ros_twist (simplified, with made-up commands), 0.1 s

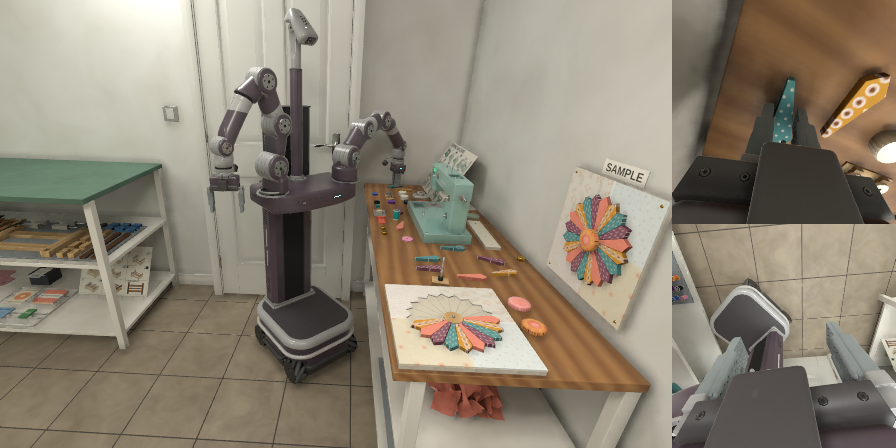R 92 -392 128, 1 0 -100, -56 -83 0, 94. L -63 675 20, 0 -1 -100, 92 -40 0, 24. Base. Camera 1276 -829 576, -72 58 -38, 61 79 3

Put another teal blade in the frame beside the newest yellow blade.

right_twist: {linear: {x: 0.000, y: 0.000, z: 0.000}, angular: {x: 0.00, y: 0.00, z: 0.00}}
right_gripper: {position: 0.094}
left_twist: {linear: {x: 0.003, y: 0.001, z: 0.075}, angular: {x: -0.01, y: 0.00, z: -0.04}}
left_gripper: {position: 0.019}
cmd_vel: {linear: {x: 0.000, y: 0.000}, angular: {z: 0.00}}
